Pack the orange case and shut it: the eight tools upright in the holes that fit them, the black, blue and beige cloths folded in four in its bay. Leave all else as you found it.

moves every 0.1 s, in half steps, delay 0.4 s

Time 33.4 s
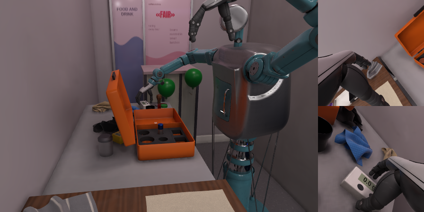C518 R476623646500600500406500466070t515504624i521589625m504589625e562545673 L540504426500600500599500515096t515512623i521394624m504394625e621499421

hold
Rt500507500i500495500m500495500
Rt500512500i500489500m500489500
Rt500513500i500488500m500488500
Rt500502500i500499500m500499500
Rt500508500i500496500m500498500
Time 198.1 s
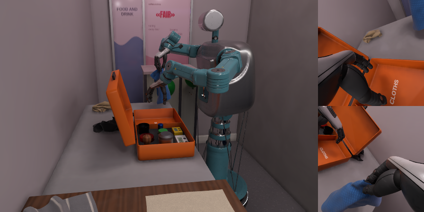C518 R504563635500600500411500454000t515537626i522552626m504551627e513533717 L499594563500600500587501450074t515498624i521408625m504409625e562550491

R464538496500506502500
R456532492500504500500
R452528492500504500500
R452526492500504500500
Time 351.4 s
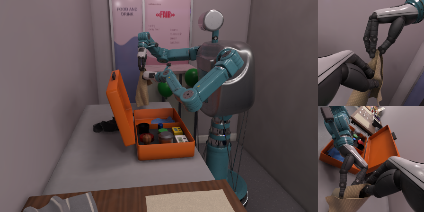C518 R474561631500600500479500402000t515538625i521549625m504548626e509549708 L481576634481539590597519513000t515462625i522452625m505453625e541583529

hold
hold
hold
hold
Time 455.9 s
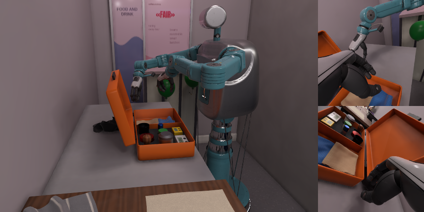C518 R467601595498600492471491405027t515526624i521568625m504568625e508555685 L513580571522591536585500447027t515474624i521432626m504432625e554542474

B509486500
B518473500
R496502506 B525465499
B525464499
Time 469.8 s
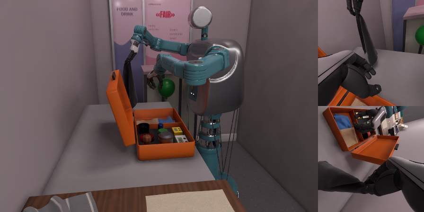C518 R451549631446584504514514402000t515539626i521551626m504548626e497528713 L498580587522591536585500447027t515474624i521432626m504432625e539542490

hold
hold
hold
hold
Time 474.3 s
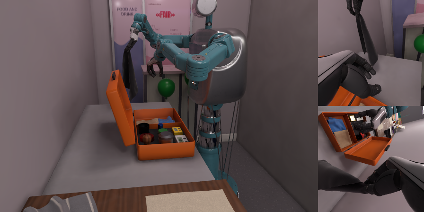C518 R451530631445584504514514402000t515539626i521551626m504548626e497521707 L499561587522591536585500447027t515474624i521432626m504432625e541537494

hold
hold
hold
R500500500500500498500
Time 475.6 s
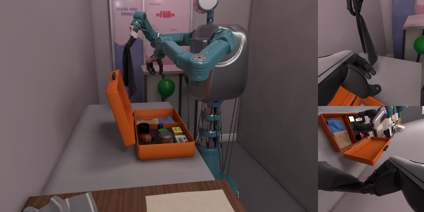C518 R451528631446584504514514402000t515539626i521551626m504548626e497521705 L498559587522591536585500447027t515474624i521432626m504432625e543537496

hold
hold
hold
hold
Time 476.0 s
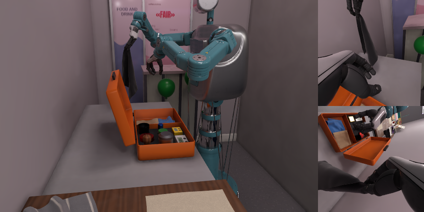C518 R451528631446584504514514402000t515539626i521551626m504548626e497521705 L498559587522591536585500447027t515474624i521432626m504432625e543537496

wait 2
R500500498500506500500 L500502502502496500500t500502500i500498500m500498500
R498502496498514500500 L498506502502490500500t500508500i500492500m500492500
R498504494498520500500 L496508502504486500500t500509500m500492500
R498506494498524498500 L496510504504484500500
R498504492498526498500 L498510506506482498500
R498504492498528498500 L498510506506480498500
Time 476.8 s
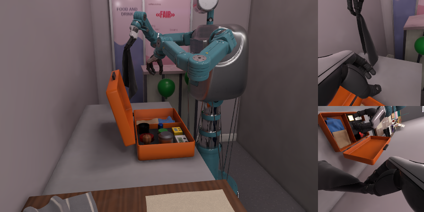C518 R451528631446584506511514402000t515539626i521551626m504548626e497521705 L498559587522590537586500449028t515475624i521431626m504431625e543537496

R498506492498528498500 L496510504506480500500
R496506492498528498500 L496512506504482500500
R496506492498528498500 L496512506504482500500
R496504494498528500500 L496512506506480500500
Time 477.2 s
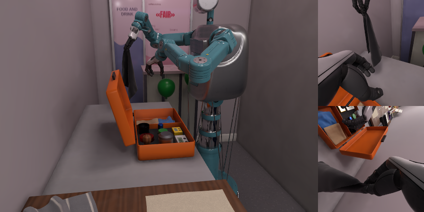C518 R450529630449585514493512401000t515539626i521551626m504548626e497521704 L497561589517589543592501460043t515482624i521424626m504424625e544539496

R498504494498528500500 L496510506506480500500
R498504492498528498500 L498510506506482500500
R496506492498528498500 L498510506504482500500
R496506494498528498500 L496512506504480498500
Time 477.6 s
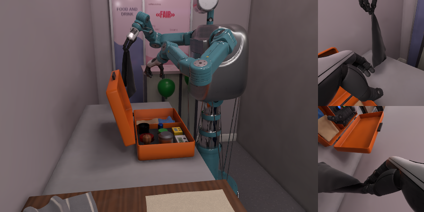C518 R450530629454586523473511404000t515539626i521551626m504548626e495520700 L496564590511587548596502474044t515483624i521424626m504424625e545542496

R496506494498528498500 L496512506506480498500
R496506494498528498500 L496512506506480500500
R496506492498528500500 L496512504504482500500
R496504492498528500500 L498510506504482500500
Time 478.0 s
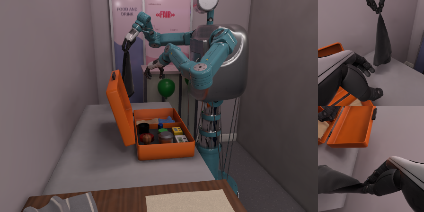C518 R449531627461587530454510412000t515539626i521551626m504548626e494519696 L495566591504585552599503488044t515483624i521424626m504424625e546546498

R496504494498528498500 L498510508506480500500
R496506494498528498500 L498512506506480500500e498520514
R498506494498528498500 L496512506506482498500
R496506494498528498500e496490478 L496512506504482500500
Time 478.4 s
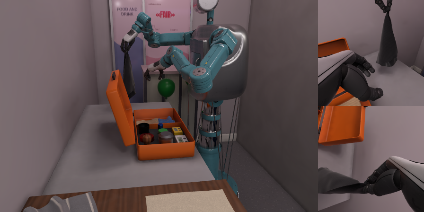C518 R449533626469588536436509424000t515539626i521551626m504548626e492519691 L494568593497583556600502502044t515483624i521424626m504424625e547551501

R496504494498528498500e498482484 L496512506504480500500
R496504494498526500500e498476484 L498510508504482500500
R498502496498516500500 L498506506504488500500
hold
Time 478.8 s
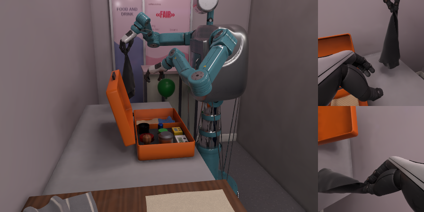C518 R448534625479589540422509438000t515539626i521551626m504548626e491518686 L493570594489580558599501516044t515483624i521424626m504424625e546556504

hold
hold
hold
hold
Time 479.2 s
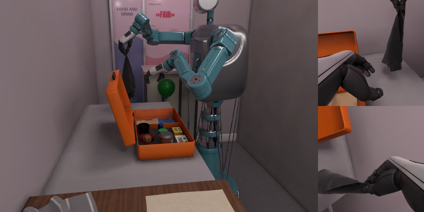C518 R448535624485590542413509451000t515539626i521551626m504548626e491515682 L493572595483579559596500527044t515483624i521424626m504424625e546560508

hold
hold
R498504498500512500500e500486494 L498506502500494500500
R496508494500524500500e500476488 L494510504502486502500
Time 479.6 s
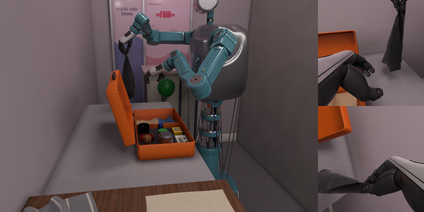C518 R448535624485590542413509451000t515539626i521551626m504548626e491515682 L493572595483579559596500527044t515483624i521424626m504424625e546560508

R496508492498528500500e498472478 L494512508504482502500
R496506494498528500500e500474482 L494514508504480502500
R496504494498528502500e502474482 L492512510504480504500
R496504494496528502500e502472480 L492510510504482504500
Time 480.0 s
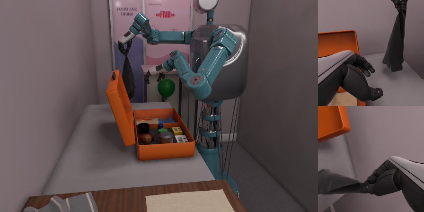C518 R448535624488590543411509456000t515539626i521551626m504548626e491514682 L492573596481579559595501530044t515483624i521424626m504424625e546561509

R496506492496528502500e502478478 L494512510504482502500
R496506494498528502500e502478474 L492514508504480502500
R496506494498528502500e504476476 L492512510504480504500
R496506494498528502500e504480472 L492510510502482504500
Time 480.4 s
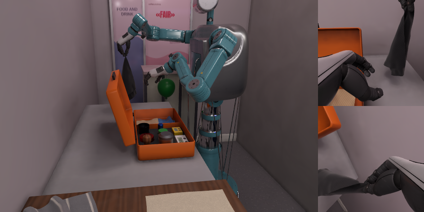C518 R447537623496590543403508475000t515539626i521551626m504548626e491508678 L490575597471576558590502543044t515483624i521424626m504424625e546566514

R496504494498528500500e506476472 L492512510502482504500
R496506494498528500500e506478470 L492512510504482504500
R496504494498528502500e504484472 L492512510504480504500
R498504494498526502500e508482470 L494510510504480502500
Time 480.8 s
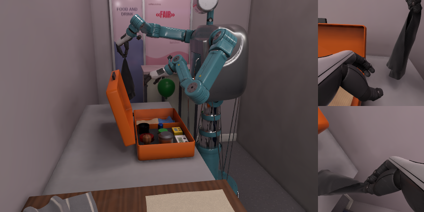C518 R447538621504591541400506496000t515539626i521551626m504548626e491503673 L488578599461574555583502556044t515483624i521424626m504424625e547571521

R498506496498528502500e508482468 L494512510504482502500
R496506494496528502500 L492512508504482504500
R496506494496528502500e506496468 L492512510504482504500
R496506494498528500500 L492512510504482502500
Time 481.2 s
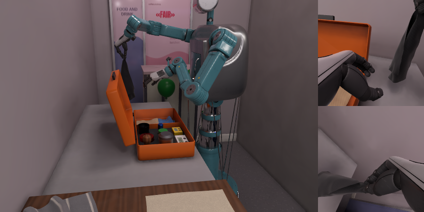C518 R446539620512592538402506517000t515539626i521551626m504548626e492499666 L486580601452571551574502567044t515483624i521424626m504424625e547575528

R496504496498528502500 L492512510504480504500
R498506494498526502500 L492512510502480504500
R498506494498526502500e510502466 L492510510502482502500
R498506496498524502500 L492510510504484502500
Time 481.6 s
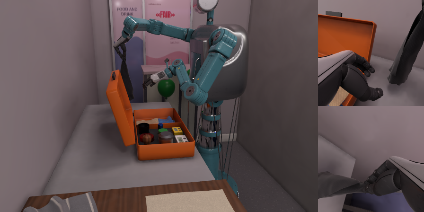C518 R446541619518593533407505537000t515539626i521551626m504548626e494496660 L484583603444569546565502576044t515483624i521424626m504424625e547578535

R496504496498522502500 L494508508504486504500
R498504498500518500500 L496508506502488502500
R498502498500514500500 L496506506502490502500e496498516
R498502498500512500500 L496504504502492502500
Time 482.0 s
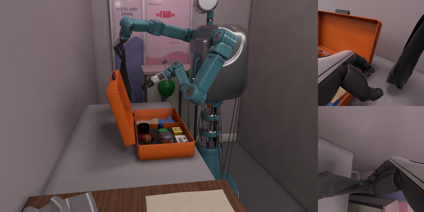C518 R445542617523593527416505555000t515539626i521551626m504548626e496498652 L482585605437567539553501584044t515483624i521424626m504424625e548580543

L498502502
hold
hold
hold
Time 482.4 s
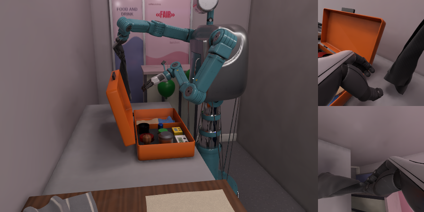C518 R445543617527594523424506565000t516539626i521551626m504548626e497499646 L481586606432564535546500589044t515483624i521424626m504424625e548581548

hold
hold
hold
hold
hold
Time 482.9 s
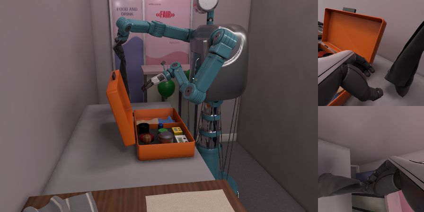C518 R445543617527594523425505566000t516539626i521551626m504548626e498500645 L481587606431564535545500589044t515483624i521424626m504424625e548580548

hold
hold
hold
hold
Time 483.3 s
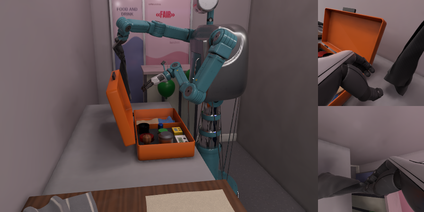C518 R445543617527594523425505566000t516539626i521551626m504548626e498500645 L481587606432564535545500589044t515483624i521424626m504424625e548580548

hold
hold
hold
hold
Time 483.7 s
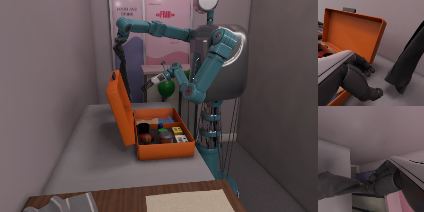C518 R445543617527594523425505566000t516539626i521551626m504548626e498499645 L481587606432564535545500589044t515483624i521424626m504424625e548580548

hold
hold
hold
hold
